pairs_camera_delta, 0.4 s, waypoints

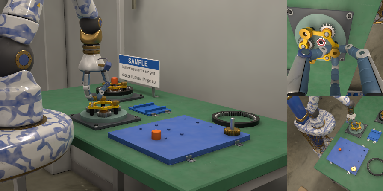R -175 3 1398, 0 98 21, -98 5 -20, 20, tips 0 -19 146, 15 8 146, -16 9 146. Base. Camera 1223, 0 -98 -22

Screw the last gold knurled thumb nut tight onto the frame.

position x=-5 y=+3 z=+6 rotation rx=+0.3 ry=-12.1 rz=-2.7 grip=-14 thumb thumb_x=+0 thumb_y=+11 thumb_z=-5 index index_x=-13 index_y=-8 index_z=-7 middle middle_x=+14 middle_y=-7 middle_z=-7 | base forward=+0 left=+0 turn_left=+0.0
